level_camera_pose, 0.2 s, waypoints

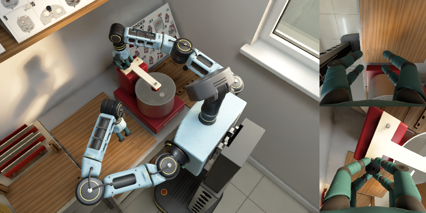R -178 1012 871, 4 100 1, 94 -3 -34, 7, tips 19 -12 129, 19 11 130, -19 7 129, -19 -9 129. L -178 1042 494, 0 100 0, -72 0 70, 43, tips 19 30 131, 19 -29 131, -19 -29 131, -19 29 131. Base. Camera 1311, 1 85 52, 100 -1 0
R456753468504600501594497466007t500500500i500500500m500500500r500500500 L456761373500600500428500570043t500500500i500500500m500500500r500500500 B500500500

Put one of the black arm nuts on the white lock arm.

R456753468504600501594497465000t499513494i501476486m502487493r502518490 L455761373500600500428500570042t500501500
